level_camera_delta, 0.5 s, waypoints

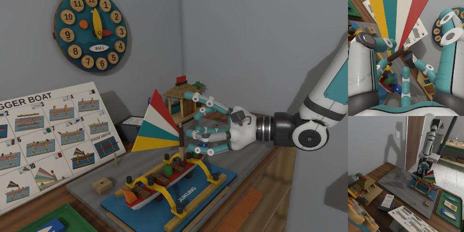R 42 235 553, -92 6 38, 38 1 93, 49, tips 0 -42 144, 89 -29 145, 17 23 141, -16 22 141, -51 -17 154. Base. Camera 432, -2 35 94, 100 6 0

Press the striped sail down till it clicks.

R502499500500500500510t500493504i500500500m503505503r497504503l500499500 B500500500
